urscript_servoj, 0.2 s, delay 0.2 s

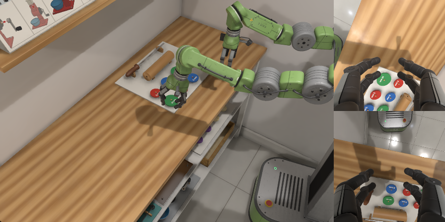R joints -13 7 69 38 118 150 42, 558 -84 185, 0 0 -100, 1 100 0, 68, tips 18 -42 147, 18 41 147, -18 41 147, -18 -41 147. L joints 2 44 18 43 138 112 -25, 728 241 152, 23 10 -97, 94 23 25, 39, tips 18 27 146, 18 -28 146, -18 -28 146, -18 28 146. Torso joints 785. Base. Camera 404 1156 1171, 23 -63 -74, -93 -36 1
servoj([-0.2327, 0.1227, 1.2076, 0.6557, 2.0548, 2.6247, 0.7261]) # right
rq_move(118) # right
set_thumb([0.018, -0.042, 0.147]) # right
set_index([0.018, 0.041, 0.147]) # right
set_middle([-0.018, 0.041, 0.147]) # right
set_ring([-0.018, -0.041, 0.147]) # right
servoj([0.0263, 0.7626, 0.3224, 0.7525, 2.4063, 1.9487, -0.4342]) # left
rq_move(176) # left
set_thumb([0.018, 0.027, 0.146]) # left
set_index([0.018, -0.028, 0.146]) # left
set_middle([-0.018, -0.028, 0.146]) # left
set_ring([-0.018, 0.028, 0.146]) # left
set_torso([0.785])
set_base([0.000, 0.000, 0.0000])

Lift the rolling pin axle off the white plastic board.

servoj([-0.2360, 0.0798, 1.2537, 0.6665, 2.0382, 2.6425, 0.7140]) # right
set_index([0.018, 0.042, 0.147]) # right
set_middle([-0.018, 0.042, 0.147]) # right
set_ring([-0.018, -0.042, 0.147]) # right
servoj([0.0257, 0.7163, 0.3641, 0.7925, 2.3845, 1.9901, -0.4579]) # left
rq_move(175) # left
set_base([0.040, 0.014, -0.0714])
